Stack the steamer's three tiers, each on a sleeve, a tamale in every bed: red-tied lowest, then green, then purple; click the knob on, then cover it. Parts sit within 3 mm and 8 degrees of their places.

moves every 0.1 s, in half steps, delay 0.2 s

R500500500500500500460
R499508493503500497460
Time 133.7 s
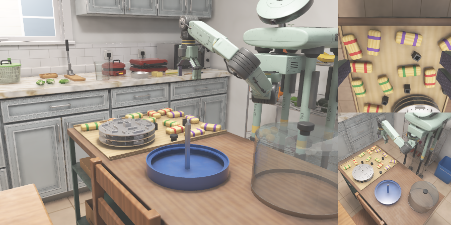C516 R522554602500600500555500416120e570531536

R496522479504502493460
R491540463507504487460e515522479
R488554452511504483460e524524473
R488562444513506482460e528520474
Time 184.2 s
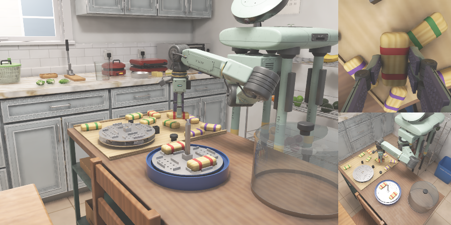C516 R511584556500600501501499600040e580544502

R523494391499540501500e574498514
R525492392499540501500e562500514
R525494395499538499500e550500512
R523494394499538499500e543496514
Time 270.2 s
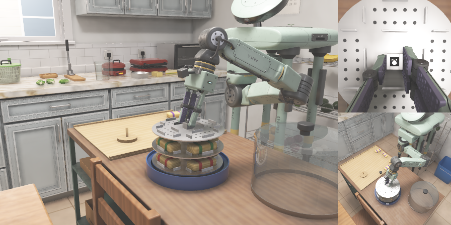C516 R515565467473595483446500584025e608549504

hold
hold
R501478501
R501460507
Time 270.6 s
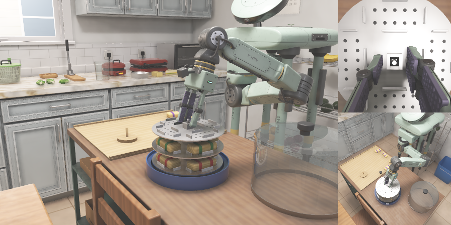C516 R515565467473595483446500584036e608548504

R505458532503498497500
R508472561504498493518
R512492582504500490500e519464518
R515510596507500490500e527466521
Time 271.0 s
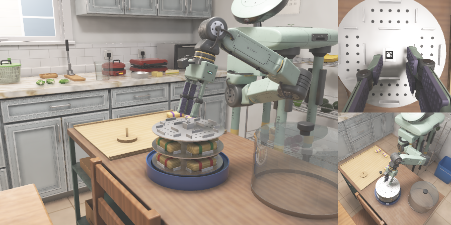C516 R516559470473595483446500584036e607544505

R515518602508500489500
R515520602508500489500
R515520605510500487500
R516520603510500487500
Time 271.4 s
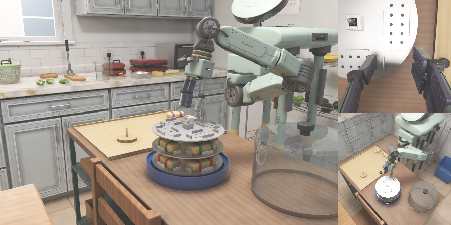C516 R519560493482597487446501584054e611538509

R516520606508500489500
R516520606510500490500
R515522602510500490500
R514528600510500487500
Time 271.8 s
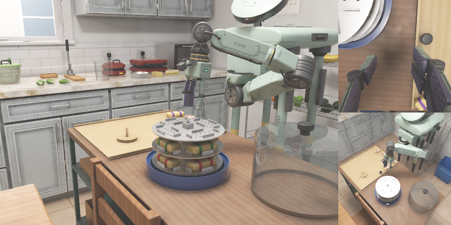C516 R522564515490599492445501584054e613535511

R512542590508500489500e482504490
R512558576508500491500e481520485
R508574555e491526486
R505578532504500496500e496524487
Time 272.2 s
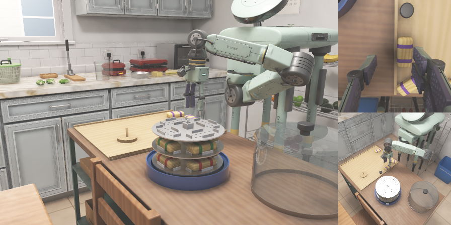C516 R525572535498600497445501584054e611533511

R502570518
R500552508
R500526503
R500508500
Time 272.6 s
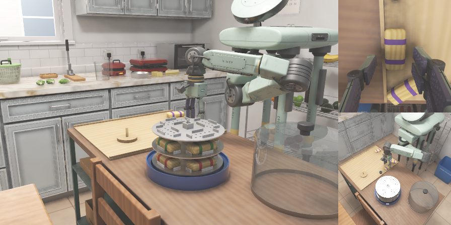C516 R526587541500600500445501584054e609538508

hold
hold
R501518499
R501536499
R499540499
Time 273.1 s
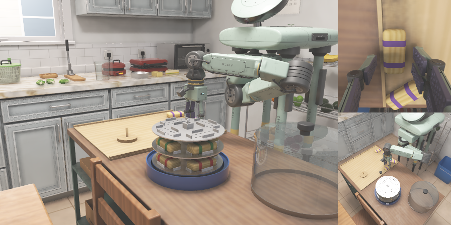C516 R526589541500600500445500584054e609539508

R500534500
R500520500
hold
hold
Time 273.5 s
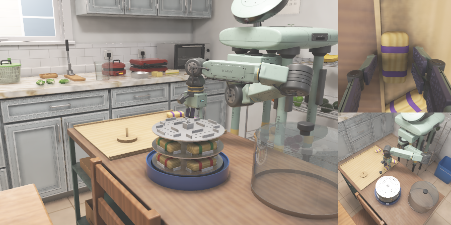C516 R526597541500600500445500584054e609542507

R500500500500502500481
hold
R500500500500500500500
hold
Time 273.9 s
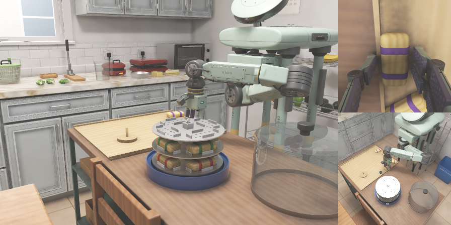C516 R526598541500600500446500584051e609543507

hold
hold
hold
hold
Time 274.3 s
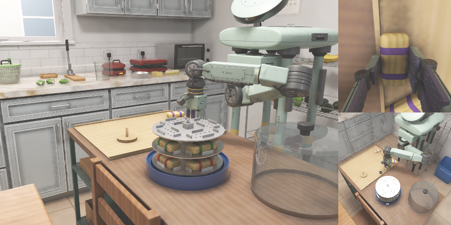C516 R526598541500600500446500584040e609543507

R500474500
R500446500
R500422497
R499410493
R491406480
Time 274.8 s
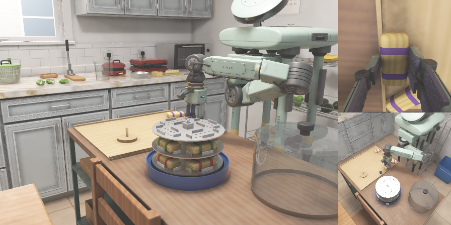C516 R526590541500600500446500584040e610540507

R486408463
R478424439
R472438422
R468456410
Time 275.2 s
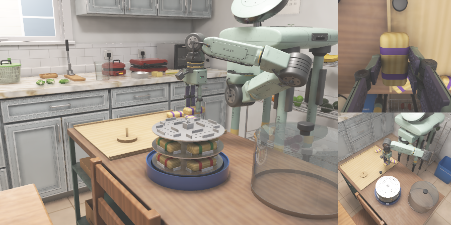C516 R524570535500600500446500584040e608533510

R465472404
R464478400
R462480398
R462480398
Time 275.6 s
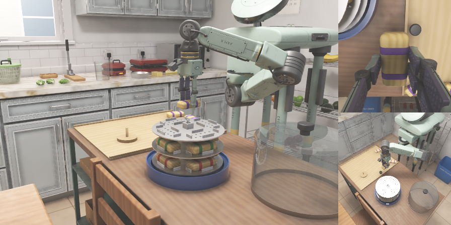C516 R517561516500600501446499584040e602532509

R462480398497502500500
R462482398
R465486407
R475504431
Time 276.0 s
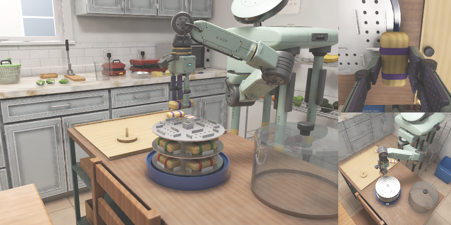C516 R510557495501600501446499584040e592531507

R487524459
R494522483
R497510494499500501500
hold
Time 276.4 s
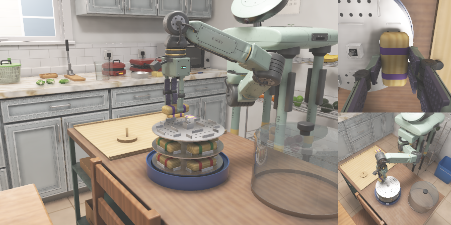C516 R505558482501600500446500584040e584532506

hold
R499514499
R499526499
R499528499
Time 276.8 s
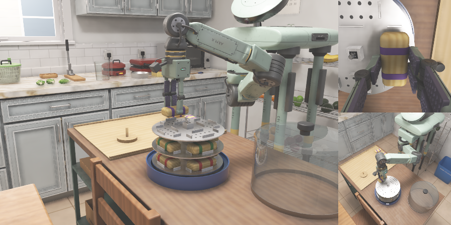C516 R505559482500600500446500584040e585533506

R500522500
R500514500
R500506500500500500510
R500500500500500500508
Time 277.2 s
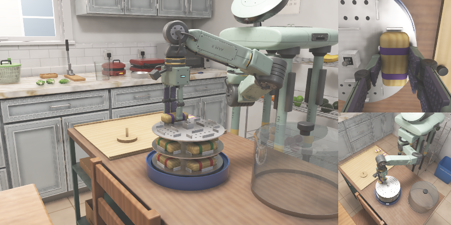C516 R505565482500600500446500584040e586535505

hold
hold
hold
hold
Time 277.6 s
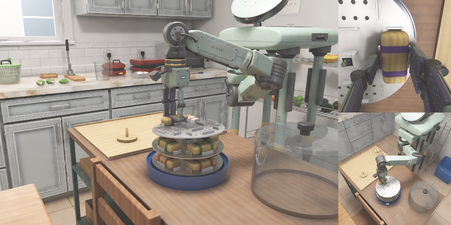C516 R505565482500600500446500584048e586536505

R499476501
R500454506500502500500
R504448530500508500500
R508460555500514500506
R511488581500520500500e521500501
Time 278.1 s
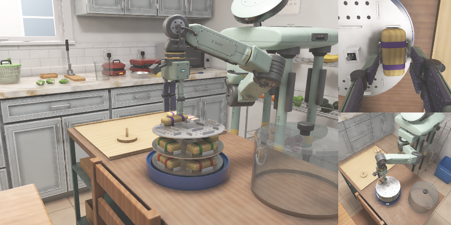C516 R505558483500600500447500585048e585533506

R512516596500526500500
R512530605501528499500
R514532609501528499500
R514534609503528500500
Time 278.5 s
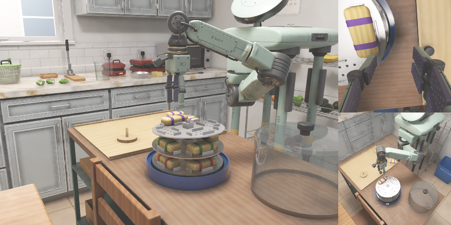C516 R507557501500600499462501592054e589532506

R514534606503528500500
R514534609503528500500
R512532607503528500500
R512532607501528499500
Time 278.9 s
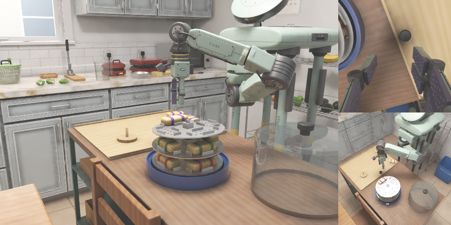C516 R510565524500600499482501598054e592535506

R512534610501528499500
R514532609503528500500
R514532609503528500500
R514532606503528500500
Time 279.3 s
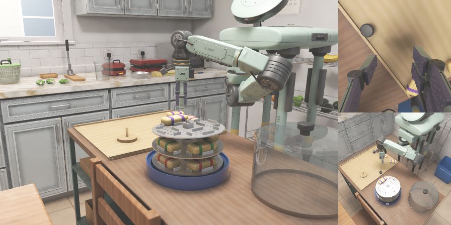C516 R513571547500600499503501600054e589536505

R514534609503528500500
R512540602503526500500
R511546595503526500500
R506550562503516500500e448506505
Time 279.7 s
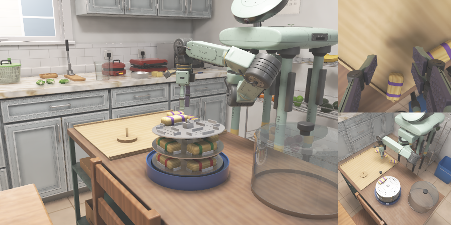C516 R516577567500600499521501598054e579534506

R504548530503508500500e463528495
R500530508e479530490
hold
hold
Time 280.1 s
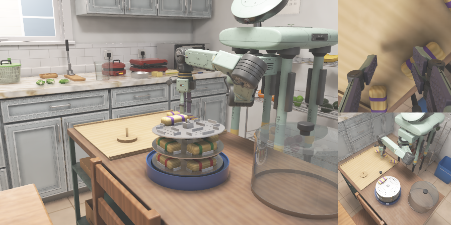C516 R517588581500600499533501594054e568534506

R500500500500500500500
B499501500
B498505500
B495512500
R501500499 B492521500
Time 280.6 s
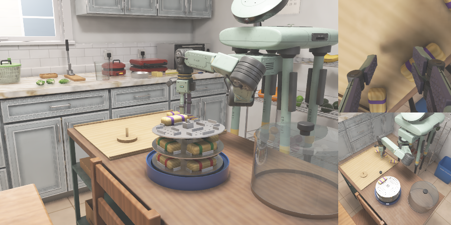C516 R517589581500600500533500594054e567536506

B489528500
B487534499
B486537499
B485538500
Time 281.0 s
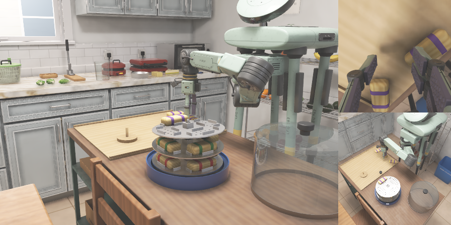C516 R524589576500600500533500594054e574536501

B486536500
B488531500
B490525499
B493517500
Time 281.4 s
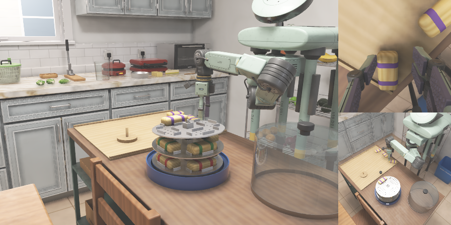C516 R538589566500600500533500594054e588536491

B496509500
hold
hold
hold
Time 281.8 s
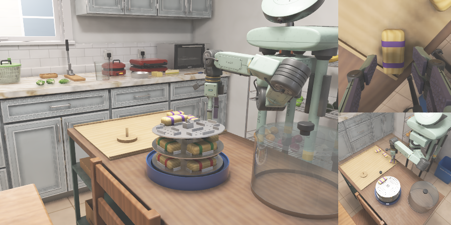C516 R546589561500600500533500594054e595536486

hold
R500502500
R500518497
R501534493
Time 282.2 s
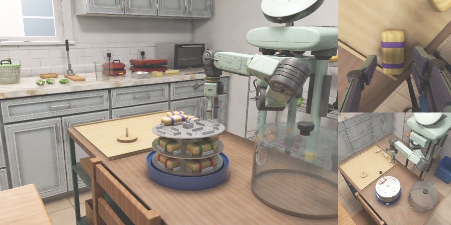C516 R545589561500600500533500594054e595536486

R503540494
R501534499
R500522500
hold
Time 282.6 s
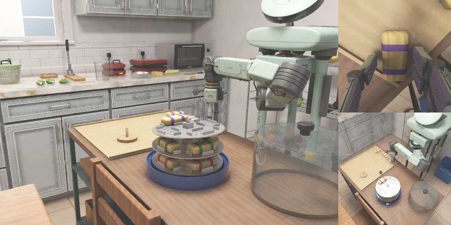C516 R546596560500600500533500594054e595539485

hold
R500498500500500500481
hold
hold
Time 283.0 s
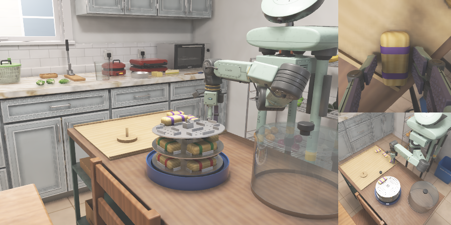C516 R545598560500600500533500594054e595539485

hold
hold
hold
hold
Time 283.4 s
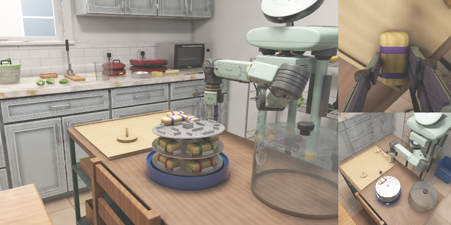C516 R545598560500600500533500594040e595539485

hold
R500474500
R500446500
R500422497500498500500
R497408492
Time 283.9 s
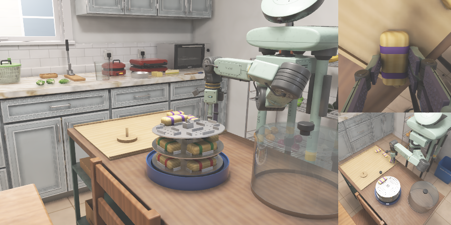C516 R545594560500600500533500594040e595539485

R494402477500494500500
R491410458500490500500
R488426432499484499500
R484448414499480499500
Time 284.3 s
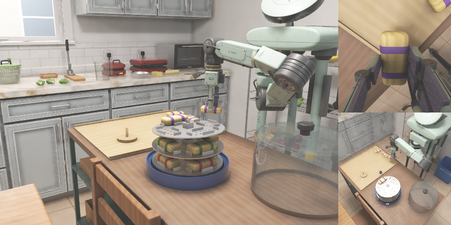C516 R545574557499600500530500595040e598533487

R479464401500476500500
R479478396500474500500
R478484391499474499500
R479488393497474500500e534496502
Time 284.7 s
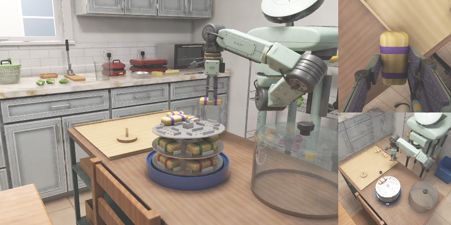C516 R541563538500600501515499599040e607533486

R479488393497474500500e537480511
R479486393497474500500e527482510
R478484391499474501500
R478486389499474501500
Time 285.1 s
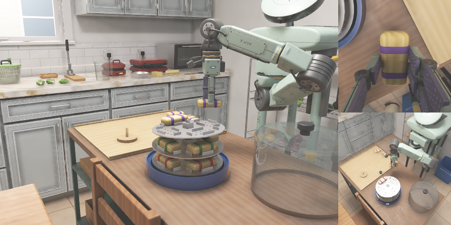C516 R537561518500600501499499600040e615533486

R478486389497474500500
R478486394497474500500
R479486393497474500500
R479486390497474500500
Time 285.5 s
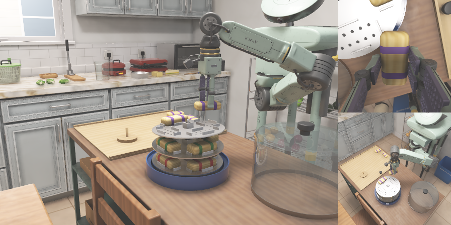C516 R533557495500600501480499598040e615532487

R478486389497474500500
R478488394497474500500
R478494397497474500500
R479504401497476500500
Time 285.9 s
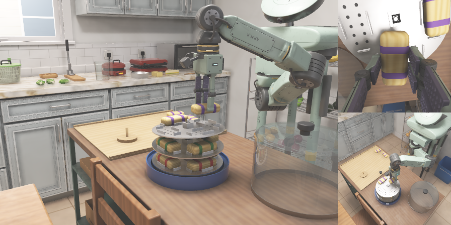C516 R528554469500600502459499591040e608531487

R487524434497484500500
R493538468
R497528489496498501500
hold
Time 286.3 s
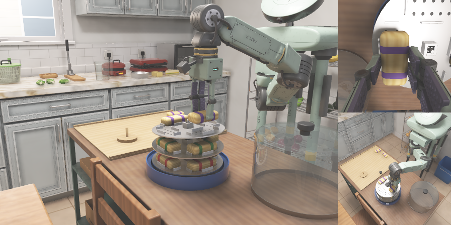C516 R524555453500600502447499585040e598531488

R500502500
hold
hold
hold
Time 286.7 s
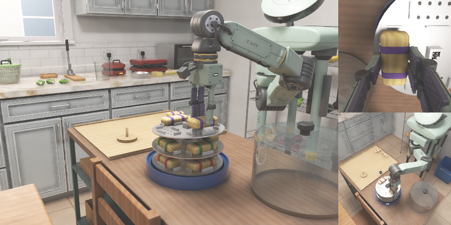C516 R524559452500600500446500584040e600533487

R503512500
R503526500
R501528499
R500522500
R500512500
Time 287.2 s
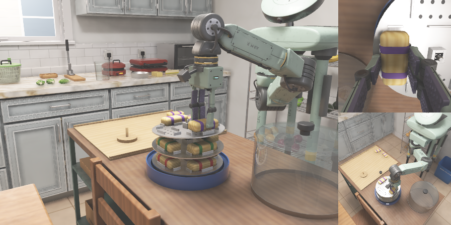C516 R524562452500600500446500584040e601534486

R500504500500500500510
R500500500500500500508
hold
hold
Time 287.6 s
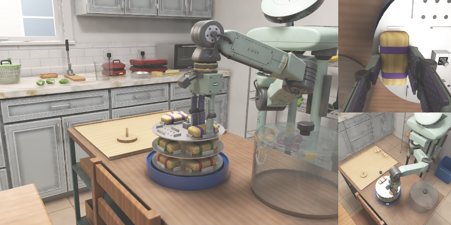C516 R524565452500600500446500584040e602536485

hold
hold
R500474500
R500448506
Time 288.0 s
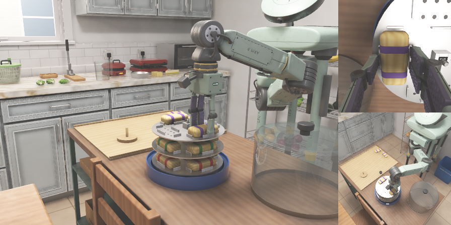C516 R524565452500600500446500584048e602536485

R498434531500502500500
R494440558500502500506
R490468585500502500500
R490502602501502499500
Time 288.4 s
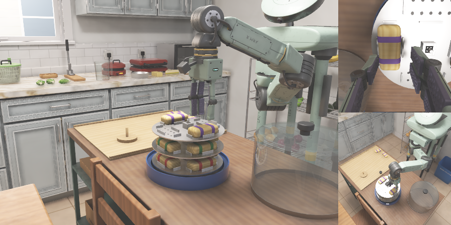C516 R524554456500600500447500585048e600531487

R490522605501502499500
R490528605501502499500
R490528608500504500500
R488528609
